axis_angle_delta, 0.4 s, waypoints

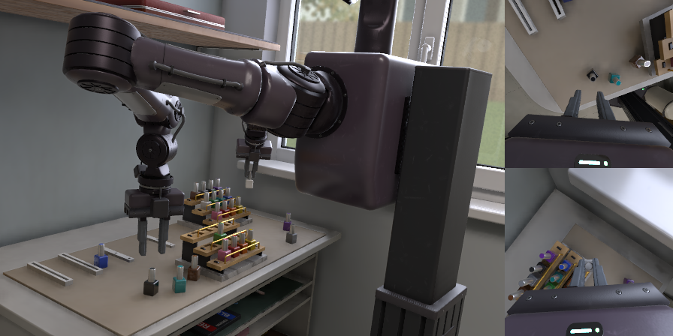R 613 -314 172, 31 -29 -90, -67 -74 1, 13. L 346 278 117, -1 0 -100, -35 -94 0, 29. Base. Camera -401 857 470, 64 -75 -18, -74 -66 9

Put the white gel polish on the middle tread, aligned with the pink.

right position: -7.5 12.9 0.5; rotation: 0.08 0.10 0.99 18.3; gripper: 0.9
left position: 0.0 0.0 0.0
base: 0.0 0.0 0.0
